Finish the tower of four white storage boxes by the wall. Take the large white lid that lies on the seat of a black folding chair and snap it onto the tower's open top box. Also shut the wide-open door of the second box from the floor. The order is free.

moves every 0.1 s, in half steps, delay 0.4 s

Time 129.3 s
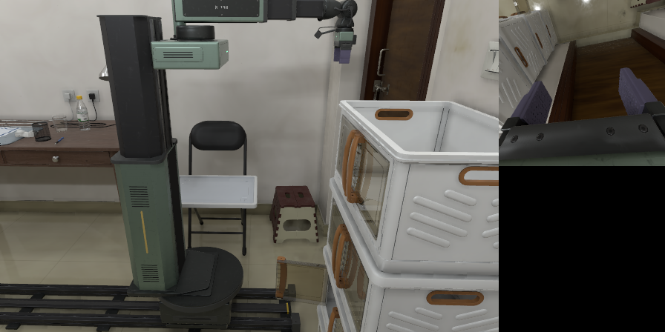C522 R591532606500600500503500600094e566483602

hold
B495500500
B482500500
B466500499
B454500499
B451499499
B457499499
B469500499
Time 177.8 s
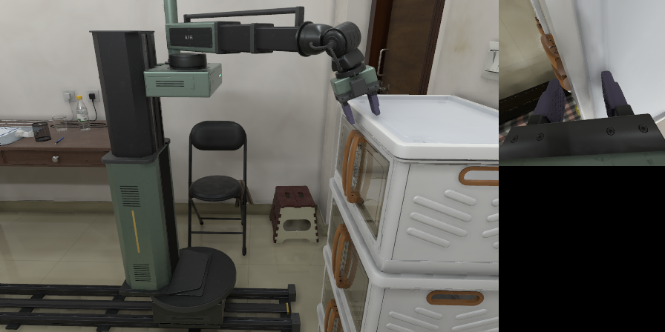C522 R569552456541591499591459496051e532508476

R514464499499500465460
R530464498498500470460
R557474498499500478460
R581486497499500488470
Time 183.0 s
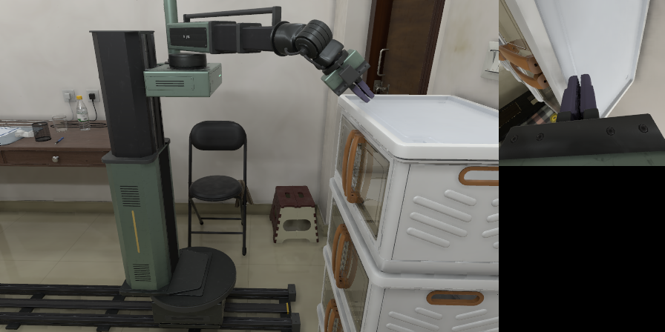C522 R564541456573568497568427497017e514508478

R467502501500500502533
hold
hold
hold
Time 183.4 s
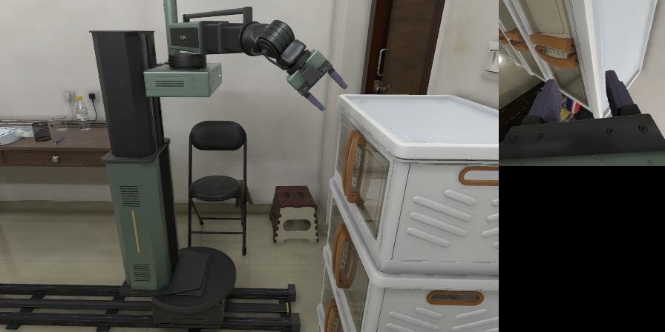C522 R548541457573568497568427498068e501508480

hold
R500500500
hold
hold
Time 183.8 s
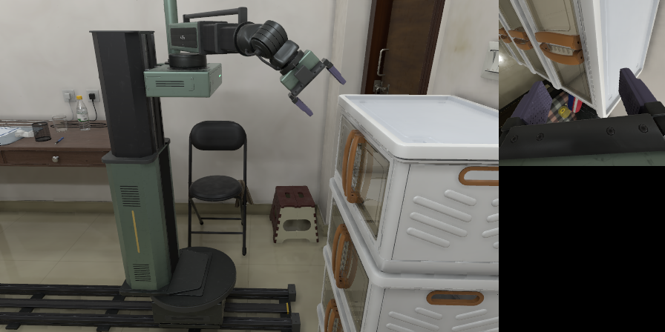C522 R545541457573568497568427497094e497508480

hold
hold
hold
hold
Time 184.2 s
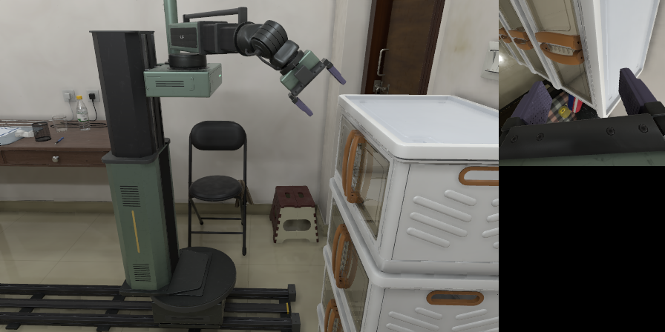C522 R545541457573568497568427497094e498508480

hold
hold
hold
hold
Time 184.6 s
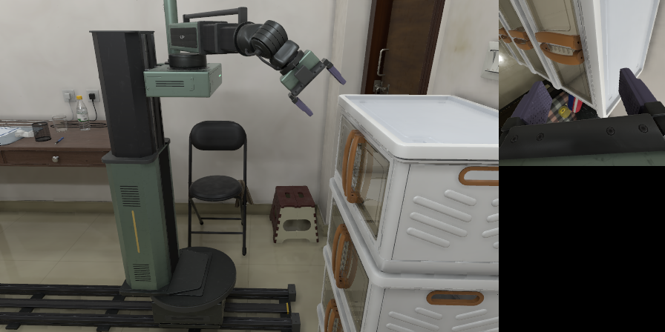C522 R545541457573568497568427497094e498508480

done
